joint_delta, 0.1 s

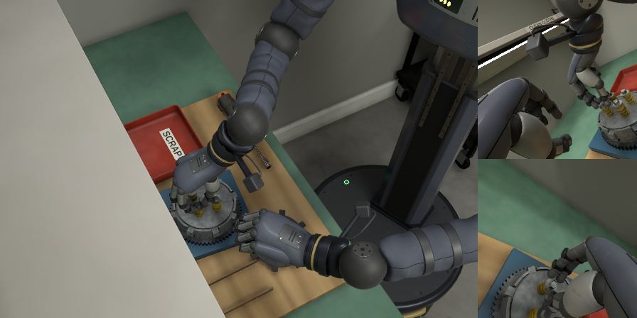R joints 27 17 -26 93 -5 -91 57, 590 -229 115, -1 0 -100, 81 -58 -1, 15, tips 14 33 124, 23 62 125, 6 63 126, -10 42 58, -22 41 52. L joints 50 14 -58 62 117 -39 -76, 612 -90 181, 15 -60 -79, -19 76 -62, 13, tips 15 -27 124, 15 -66 125, 7 -43 74, -10 -40 66, -21 -39 60. Torso joints 858. Base. Camera 999 203 1117, -44 -36 -82, -63 78 0

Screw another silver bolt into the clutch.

R484599498533708657255501t500499500i500500500m500500500r500498506l501498505 L500499501498501499499501t500500500i500500500m500500500r500500500l500500500 B500500500
